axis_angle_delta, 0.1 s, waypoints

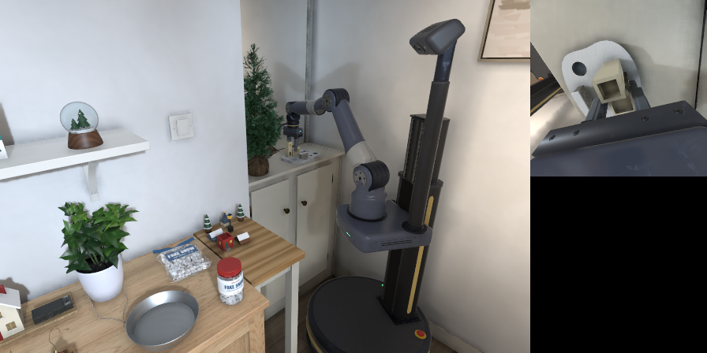R 251 -537 157, 1 0 -100, 50 -87 0, 40. Base. Camera 667 1070 648, -15 -92 -37, -99 17 -2

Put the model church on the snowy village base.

position: 0.0 0.0 -0.5; rotation: -0.44 0.87 -0.20 0.6; gripper: 0.1
base: 0.0 0.1 0.0
